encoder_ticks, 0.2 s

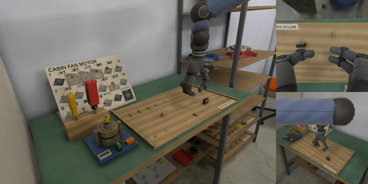R joints 93 54 -118 108 -65 -6 55, 676 -381 99, 0 0 -100, 6 100 0, 39, tips 0 -32 159, 15 30 160, -15 30 161. Torso joints 901. Base. Camera 193 267 445, 78 -50 -39, -56 -82 -7
3102,2668,706,3272,1313,1976,2670,39,0,-32,159,15,30,160,-15,30,161,901,0,0,2048

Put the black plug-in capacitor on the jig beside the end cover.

3108,2708,703,3243,1308,1989,2627,40,0,-32,158,15,30,160,-15,30,160,900,0,0,2048
